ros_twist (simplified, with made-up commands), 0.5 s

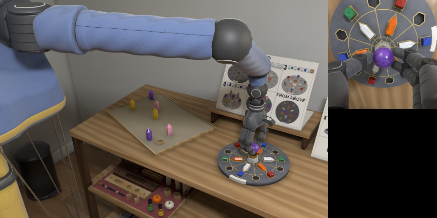R 715 -625 88, 0 -1 -100, -99 14 0, 36, tips 0 -30 177, 15 29 178, -15 29 178. Base. Camera -411 -1238 981, 62 62 -48, 68 -73 -7

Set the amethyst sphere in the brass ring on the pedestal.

twist: {linear: {x: 0.002, y: 0.002, z: -0.014}, angular: {x: 0.00, y: 0.00, z: -0.02}}
gripper: {position: 0.022}
thumb: {thumb_x: 0.000, thumb_y: 0.000, thumb_z: 0.000}
index: {index_x: 0.000, index_y: 0.000, index_z: 0.000}
middle: {middle_x: 0.000, middle_y: 0.000, middle_z: 0.000}
cmd_vel: {linear: {x: 0.000, y: 0.000}, angular: {z: 0.000}}
